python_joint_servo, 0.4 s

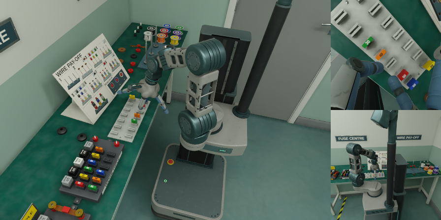R joints 16 117 -3 133 -13 38 56, 53 -320 92, 0 -27 -96, -100 0 0, 19, tips 0 -19 157, 124 0 138, 0 19 157, -124 0 138. Torso joints 522. Base. Camera 839 -46 869, -70 -14 -70, -24 97 5
arm.servo_j([0.274, 2.044, -0.055, 2.318, -0.232, 0.659, 0.985])
arm.gripper.move(0.019)
arm.move_thumb(0.000, -0.019, 0.157)
arm.move_index(0.124, 0.000, 0.138)
arm.move_middle(0.000, 0.019, 0.157)
arm.move_ring(-0.124, 0.000, 0.138)
torso.move(0.522)
base.move(0.000, 0.000, 0.000)

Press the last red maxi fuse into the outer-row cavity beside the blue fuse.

arm.servo_j([0.456, 2.106, -0.008, 2.286, -0.294, 0.684, 0.790])
arm.move_thumb(0.000, -0.018, 0.156)
arm.move_index(0.123, 0.000, 0.138)
arm.move_ring(-0.123, 0.000, 0.138)
